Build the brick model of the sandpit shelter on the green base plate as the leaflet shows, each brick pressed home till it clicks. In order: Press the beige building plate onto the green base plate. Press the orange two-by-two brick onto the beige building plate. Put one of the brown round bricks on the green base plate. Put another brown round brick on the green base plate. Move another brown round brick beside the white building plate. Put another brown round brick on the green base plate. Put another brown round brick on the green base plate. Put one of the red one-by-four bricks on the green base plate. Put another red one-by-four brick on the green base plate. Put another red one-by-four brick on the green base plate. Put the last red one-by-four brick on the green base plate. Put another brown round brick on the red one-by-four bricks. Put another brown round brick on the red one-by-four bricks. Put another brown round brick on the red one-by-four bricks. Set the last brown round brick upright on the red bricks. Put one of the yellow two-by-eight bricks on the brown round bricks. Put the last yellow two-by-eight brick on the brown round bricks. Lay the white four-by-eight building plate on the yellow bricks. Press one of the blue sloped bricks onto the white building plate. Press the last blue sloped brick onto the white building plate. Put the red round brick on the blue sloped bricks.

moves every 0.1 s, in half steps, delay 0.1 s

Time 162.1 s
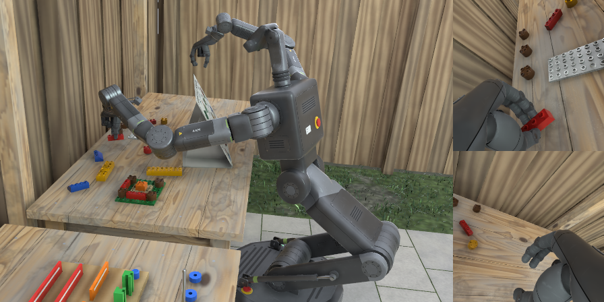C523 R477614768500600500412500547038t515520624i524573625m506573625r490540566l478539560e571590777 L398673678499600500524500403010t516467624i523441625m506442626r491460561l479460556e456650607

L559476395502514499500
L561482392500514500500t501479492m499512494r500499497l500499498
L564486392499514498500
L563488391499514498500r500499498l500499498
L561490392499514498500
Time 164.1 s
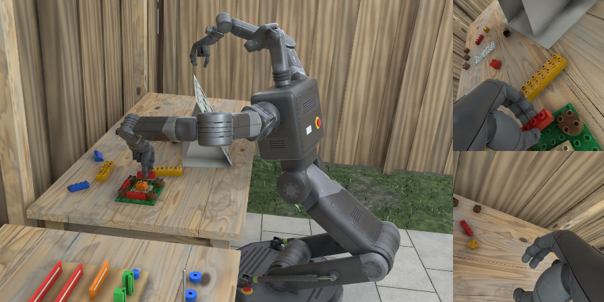C523 R476614767500600500412500547038t515520624i524573625m506573625r490540566l478539560e571590777 L443676598500600500489500401010t515467624i523441625m505442626r490457556l478458551e500609535

hold
hold
L506498499501512502500
L507500496500522504500
L505500492500520504500
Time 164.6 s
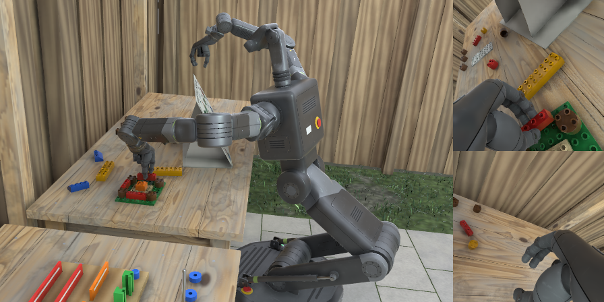C523 R476614767500600500412500547038t515520624i524573625m506573625r490540566l478539560e571590777 L443677598500600500484500401010t515467624i523441625m505442626r490457556l478458551e499610535

L503500489
L503500489
L501498490
hold
hold
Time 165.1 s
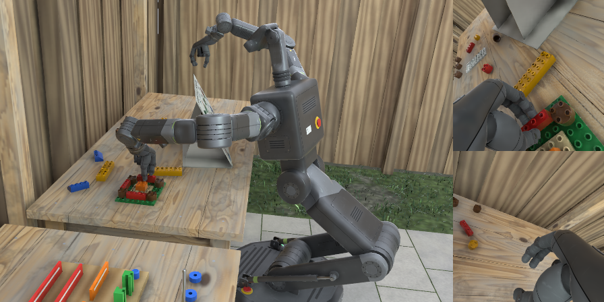C523 R476614767500600500412500547038t515520624i524573625m506573625r490540566l478539560e571590777 L443677596498600500478500402010t515467624i523441625m505442626r490457556l478458551e499610535

L503498501
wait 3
L503500501
L504500500
L504502500500502500500
L503502501
L503506501
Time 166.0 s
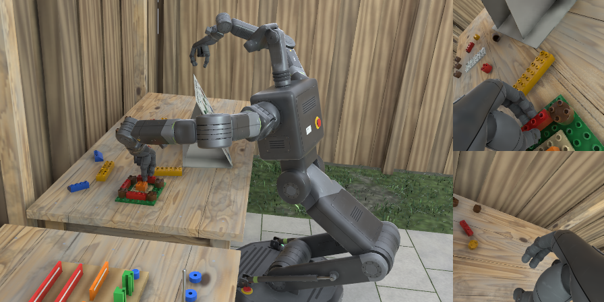C523 R476614767500600500412500547038t515520624i524573625m506573625r490540566l478539560e571590777 L443678596498600500478500403010t515467624i523441625m505442626r490457556l478458551e499610535

L503506501
L503510501
L502516499
L502522499
L502524499
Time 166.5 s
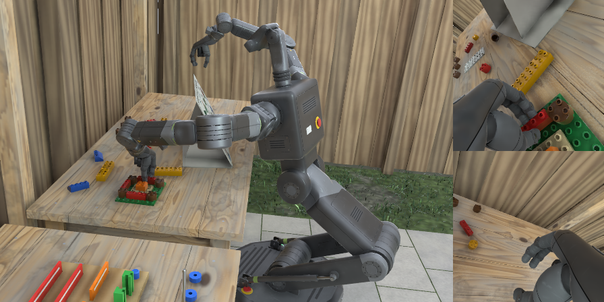C523 R477614767500600500412500547038t515520624i524573625m506573625r490540566l478539560e571590777 L443679596498600500477500403010t515467624i523441625m505443625r490457556l478458551e499611535

L502522499500500500500
Lt503478491
hold
hold
hold
L502510499t502483495i499506498m500508497
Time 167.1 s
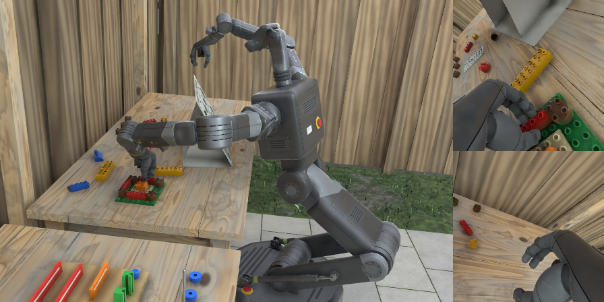C523 R477614768500600500412500547038t515520624i524573625m506573625r490540566l478539560e571590777 L443680596497600501478500403010t515468624i523442624m505444624r490457556l478458551e499611535

L502504499t500494498i500502499m500503499
L502500499t500501500i500499500m500499500
L502498499t500501500i500499500m500499500
L502488499t500502500i500498500m500498500
L502474499t500502500i500498500m500498500
L502454499t500505500i500494500m500493500r500501501l500501501
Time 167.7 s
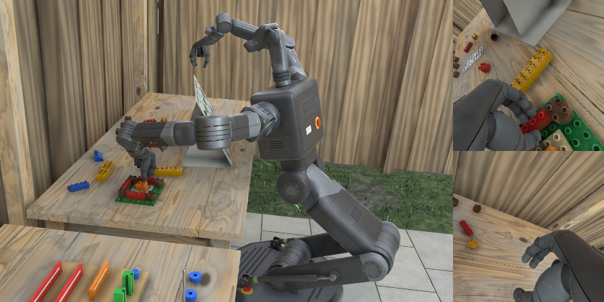C523 R476614767500600500412500547038t515520624i524573625m506573625r490540566l478539560e571590777 L443680596498600500477500403015t515470624i523439624m505441625r490457556l478458551e499611535

L503442501i500494501m500492500r500500503l500500503
L503430501i501495501m501493500r500501504l500501504
L503424501r500501503l501502506e505486501
L503432501499500498500r501503504l501502503e502488503
L503450501500500496500r500502504l500500502e495498503
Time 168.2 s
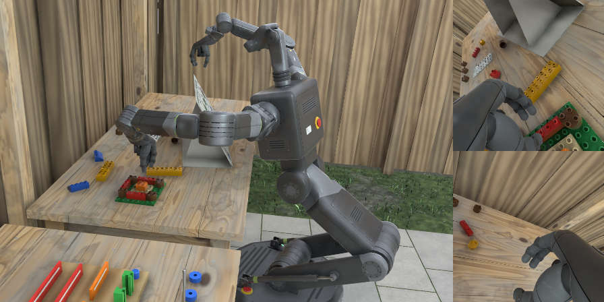C523 R476614767500600500412500547038t515520624i524573625m506573625r490540566l478539560e571590777 L443666596498600500477500403027t515475624i524433625m506432625r490458560l478460556e501608535

L501472502500500496500r500501505l500500502e492504502
Li500499500r500500502
Lr500500502
hold
Ll501501501
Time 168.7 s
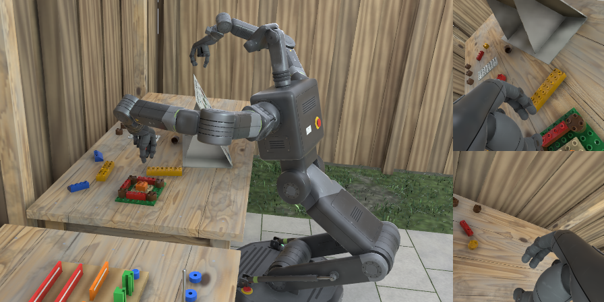C523 R476614767500600500412500547038t515520624i524573625m506573625r490540566l478539560e571590777 L443660596500600500477500403028t515475624i524432625m506432625r490460566l478460559e501607535

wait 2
B500496506
B500490516
B500482529
B501475540
B501468551
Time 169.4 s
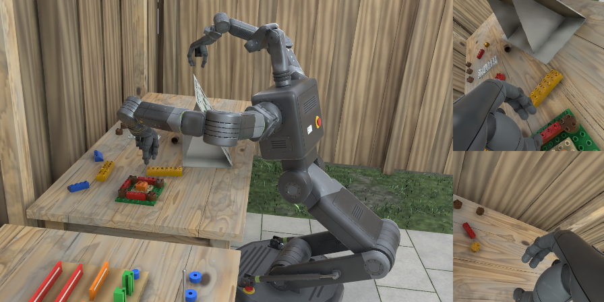C523 R473614766500600500410500544038t515520624i524573625m506573625r490540566l478539560e568590780 L447660593500600500481500402028t515475624i524432625m506432625r490460566l479461560e507607535

B502462561
B502458568
B503454575
B503451579
B504449583
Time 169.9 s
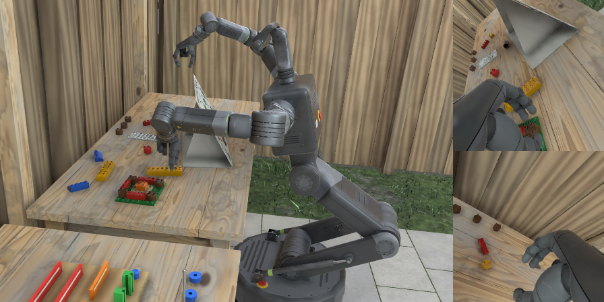C523 R457614758500600500403500523038t515520624i524573625m506573625r490540566l478539560e546590792 L469660584500600500503500400028t515475624i524432625m506432625r490460566l479461560e540607540

B504449583
B504449584
B503450581
B503453576
B503457570
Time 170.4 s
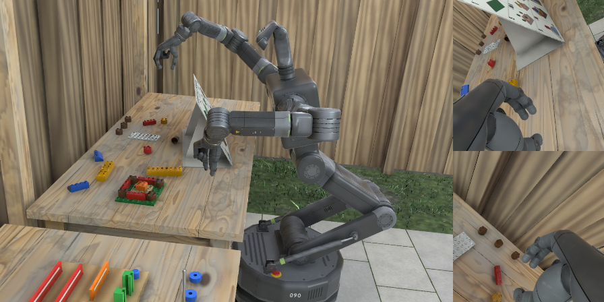C523 R439614742500600500400500494038t515520624i524573625m506573625r490540566l478539560e514590800 L501660578500600500532500405028t515475624i524432625m506432625r490460566l479461560e581608557

B502462562
B501468553
B501474542
B501481531
B500488519
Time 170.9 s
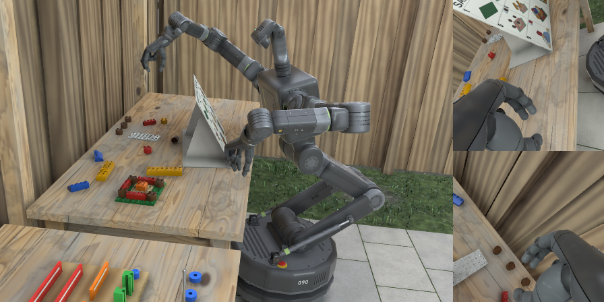C523 R429614728500600500404500473038t515520624i524573625m506573625r490540566l478539560e491590800 L523659581500600500551500414028t515475624i524432625m506432625r490460566l479461560e607607576

hold
hold
hold
L503498501
hold
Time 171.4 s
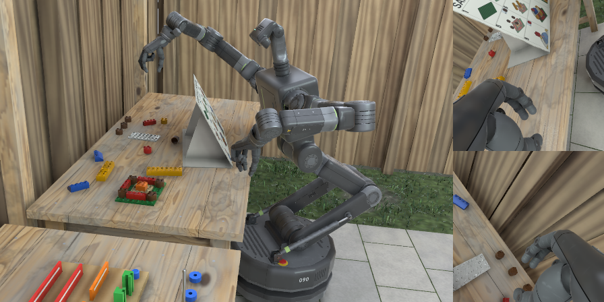C523 R428614725500600500405500470038t515520624i524573625m506573625r490540566l478539560e487590800 L527660581500600500554500416028t515475624i524432625m506432625r490460566l479461560e611607580

hold
R501492506500492500500
R501486509500484500500
R498486515500476500500
R497492518500468500500
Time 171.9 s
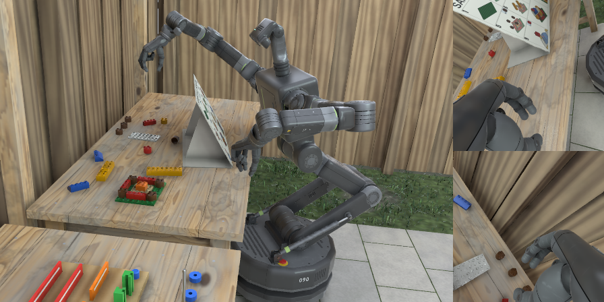C523 R428613726500600500406500466038t515520624i524573625m506573625r490540566l478539560e487590800 L527660581500600500554500416028t515475624i524432625m506432625r490460566l479461560e611607580

R496498521500462500500
R496500521498458501500
R496504521498458501500
R494506522500458500500
R494508522500456500500
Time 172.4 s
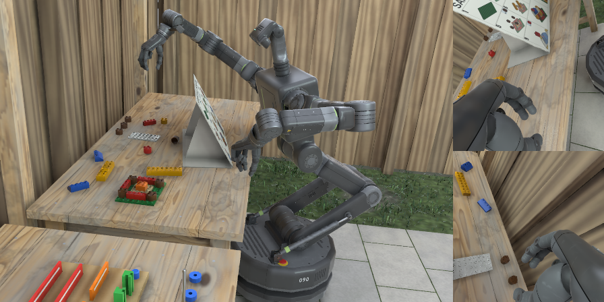C523 R427613730500600500421499439038t515520624i524573625m506573625r490540566l478539560e487596804 L527660581500600500554500416028t515475624i524432625m506432625r490460566l479461560e611607580

R496508521500456500500e496516505
R497512523500456500500e496518505
R497514523500458500500e493514500
R496516521500458500500
R494518522500456500500
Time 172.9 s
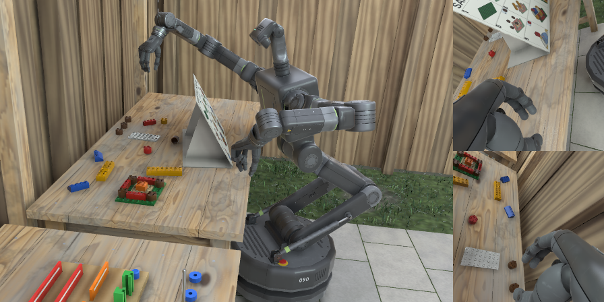C523 R425616735500600500448500415038t515520624i524573625m506573625r490540566l478539560e486600806 L527660581500600500554500416028t515475624i524432625m506432625r490460566l479461560e611607580

R496520521500456500500
R496522521500456500500
R496524521500456500500
R494528522500456500500
R496530521500458500500
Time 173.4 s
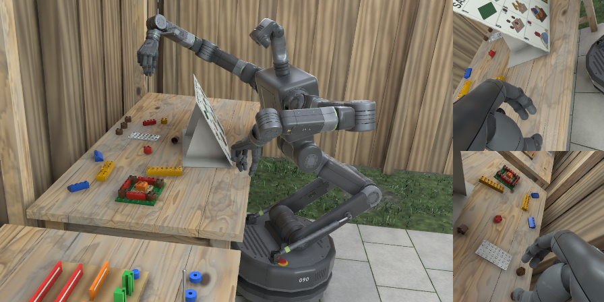C523 R424621739500600500482500402038t515520624i524573625m506573625r490540566l478539560e483605803 L527660581500600500554500416028t515475624i524432625m506432625r490460566l479461560e611607580

R496534521500458500500
R496536521500458500500e485514479
R496540521500456500500e482512473
R496548521500456500500e482514473
R496554521500456500500
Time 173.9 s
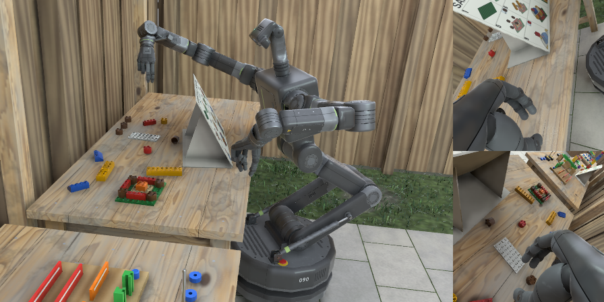C523 R423630744500600500517500402038t515520624i524573625m506573625r490540566l478539560e479609799 L527660581500600500554500416028t515475624i524432625m506432625r490460566l479461560e611607580

R496566521501458502500
R496574521501458502500
R495592519500460500500
R497606518500462500500
R498610515500472500500e490542487
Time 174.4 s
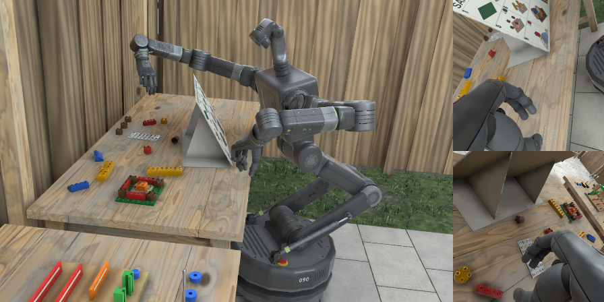C523 R421647749500600500551500414038t515520624i524573625m506573625r490540566l478539560e475616793 L527660581500600500554500416028t515475624i524432625m506432625r490460566l479461560e611607580

R499600510501480502500
R500580504500490500500
R502558503
R501532502
hold
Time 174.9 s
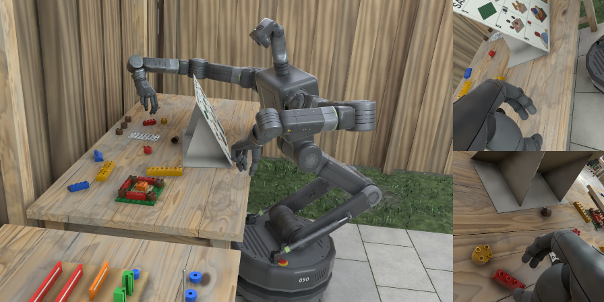C523 R421669751501600500563499423038t515520624i524573625m506573625r490540566l478539560e474625792 L527660581500600500554500416028t515475624i524432625m506432625r490460566l479461560e611607580

hold
hold
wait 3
R502496499
hold
hold
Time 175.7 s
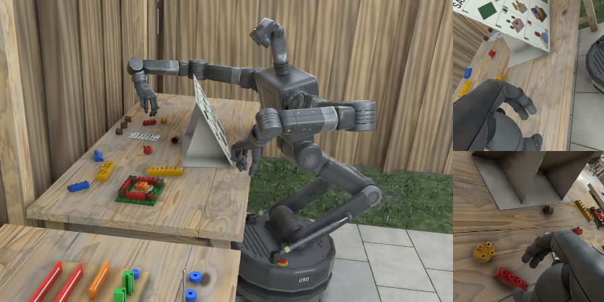C523 R421671751500600500563500422038t515520624i524573625m506573625r490540566l478539560e474626792 L527660581500600500554500416028t515475624i524432625m506432625r490460566l479461560e611607580

hold
R501520502t500503500i500498500m500497500
R501538502t500505500i500495500m500495500
R501548502500498500500m500495500
R501538502t500504500i500495500m500495500
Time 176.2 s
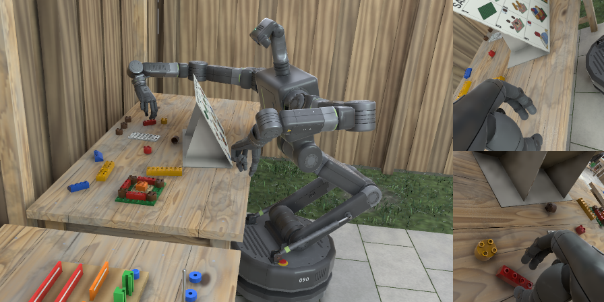C523 R421675750500600500563500423031t515524624i524570625m506570625r490540566l478539560e474628792 L527660581500600500554500416028t515475624i524432625m506432625r490460566l479461560e611607580

R501528502t500504500i500495500m500495500
R502516503i500495500m500495500
Rt500504500i500495500m500495500
R503500501t500504500i500495500m500495500
Rt500504500i500495500m500495500
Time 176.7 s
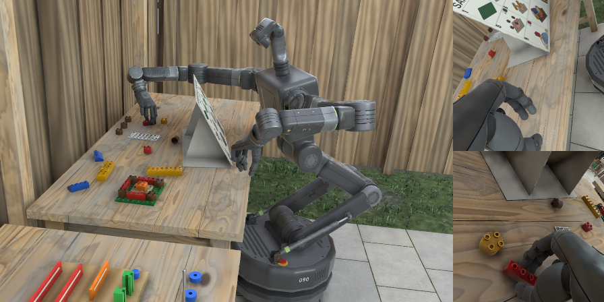C523 R421681751500600500564500423018t515529624i524563625m506562625r490540566l478539560e474631792 L527660581500600500554500416028t515475624i524432625m506432625r490460566l479461560e611607580

Rt500504500i500495500m500495500
R501498502t500499500i500495500m500499500
Rt500508498i499497499m500497498l501500499
Rt502517494i498494497m499493496r500500498l501500497
R501494502t503524491i498491496m499490495r500500497
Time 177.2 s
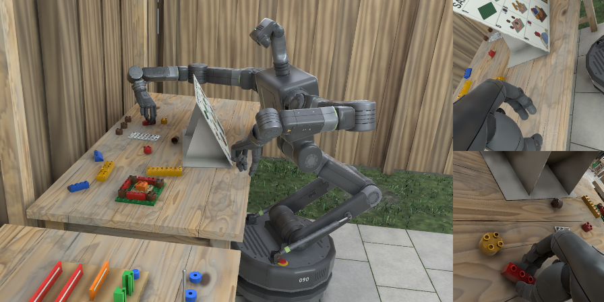C523 R421681750500600500564500423012t515531624i524558626m506558625r490540566l479539559e474631791 L527660581500600500554500416028t515475624i524432625m506432625r490460566l479461560e611607580

R501478502l501500497
R501456502i498489496r500500497l501500497e500476500
R503428501500502500500t502521493r500500497e498464501
R503408501r500500497l500500498e501456497
R503392498500504500500m500489495r499500497l500500498
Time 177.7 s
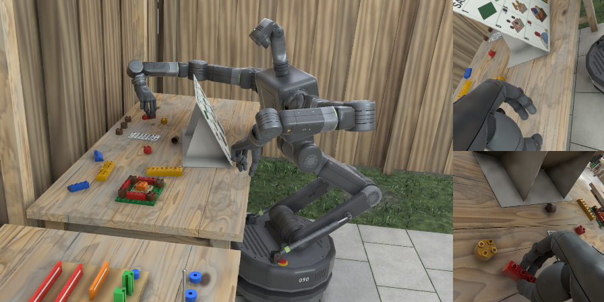C523 R421671751500600500563500423010t515533624i523559625m506558625r491540561l480539555e474627792 L527660581500600500554500416028t515475624i524432625m506432625r490460566l479461560e611607580

R502386496500508500500
R504382495500512500500
R503380493500514500500r500501498l500501499
R504382491500518500500e506442483
R505382485500522500500
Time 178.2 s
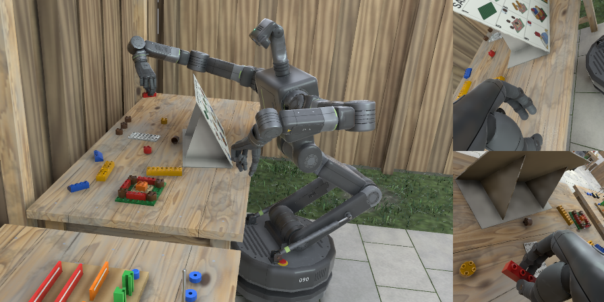C523 R421644749500600500557500418010t515533624i523559625m507558625r490540558l479540552e474615790 L527660581500600500554500416028t515475624i524432625m506432625r490460566l479461560e611607580

R507384484500528500500r500502499l500501499
R507386480500534500500
R506398478500538500500
R507410477500540500500
R507424477500540500500t501521492i499489496r499501499l500501499e518460503
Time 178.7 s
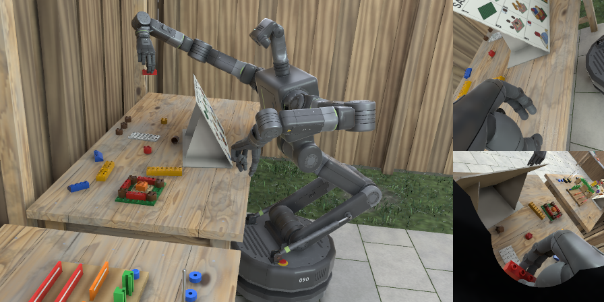C523 R422617744500600500533500406010t515533624i523559625m507558625r490542556l478541551e476602786 L527660581500600500554500416028t515475624i524432625m506432625r490460566l479461560e611607580

R507434477500540500500
R507446480500540500500
R507454477498540501500
R506462478498542501500
R506466478498540501500
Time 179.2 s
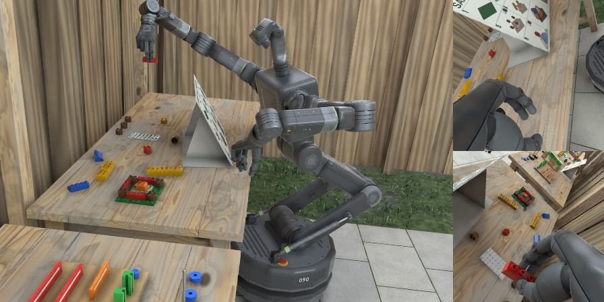C523 R423603738500600500500500400010t515533624i524559625m507558625r490542556l478542550e479595788 L527660581500600500554500416028t515475624i524432625m506432625r490460566l479461560e611607580

R506472478500540500500
R507478477500538500500
R508486482500534500500
R506490487500528500500
R503494493500516500500
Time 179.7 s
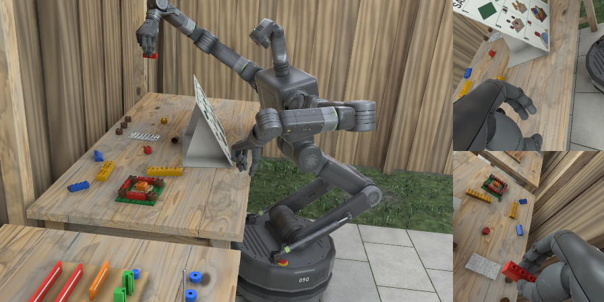C523 R424598733500600500469500405010t515533624i524559625m507558625r490542556l478542550e482592792 L527660581500600500554500416028t515475624i524432625m506432625r490460566l479461560e611607580

hold
hold
hold
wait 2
R503498505
hold
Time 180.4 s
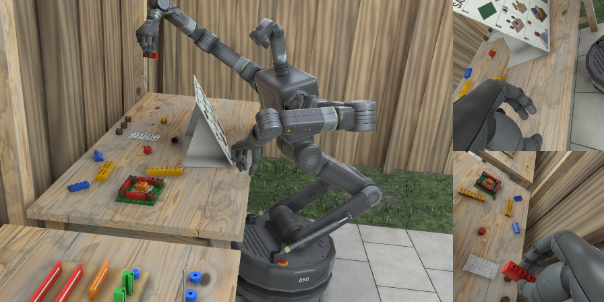C523 R424598732500600500464500407010t515533624i524559625m507558625r490542556l478542550e483591793 L527660581500600500554500416028t515475624i524432625m506432625r490460566l479461560e611607580

hold
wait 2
B499504500
Rt503521492r500501500 B497512500
B495522500
R506496494501502502500 B494531500
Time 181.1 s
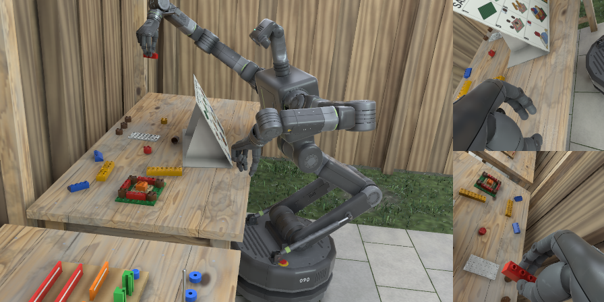C523 R425598731501600500464500407010t515533624i524559625m507558625r490543556l478542550e484591791 L528659580500600500554500416028t515475624i524432625m506432625r490460566l479461560e612607579

B492538500
B490546499
B488553499
R504496500 B488558499
B486563500
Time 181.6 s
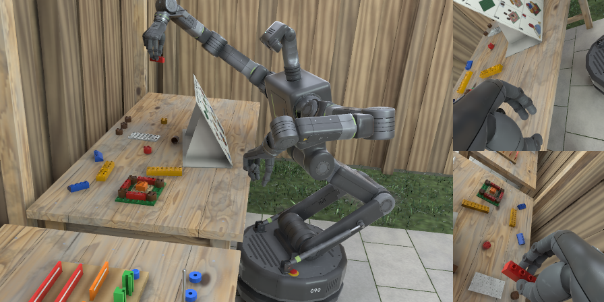C523 R435598713500600500463500407010t516533624i524559625m507558625r490543556l478542550e494591774 L538659562500600500553500415028t515475624i524432625m506432625r490460566l479461560e622607560

B485567500
B485570500
B485572500
B485571499
B484572499
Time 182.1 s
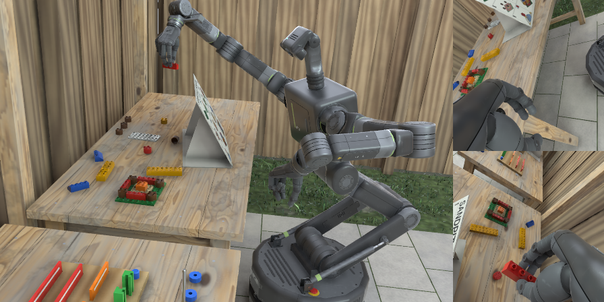C523 R453598682500600500463500407010t516533624i524559625m507558625r490543556l478542550e512591743 L555660531500600500553500415028t515475624i524432625m506432625r490460566l479461560e639607530

B485570499
B486566500
B486562500
B487556500
B489550500
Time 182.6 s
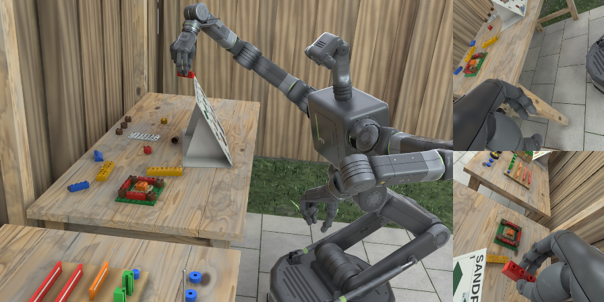C523 R471598651500600500463500407010t516533624i524559625m507558625r490543556l478542550e529591712 L572660500500600500553500415028t515475624i524432625m506432625r490460566l479461560e656607499

B491545499
B493536499
B494528500
B496518500
B497510500
